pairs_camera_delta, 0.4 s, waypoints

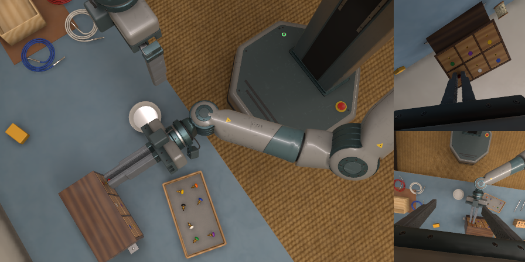R -103 -146 647, 0 21 98, 56 81 -18, 128. L -195 111 867, -83 55 -11, 52 67 -54, 10. Camera 1803, 0 -21 -98

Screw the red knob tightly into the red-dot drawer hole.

R: position x=+0 y=+0 z=+0 rotation rx=+0.0 ry=-0.1 rz=+0.0 | L: position x=+0 y=+0 z=+0 rotation rx=-48.7 ry=+32.4 rz=-6.7 grip=-10
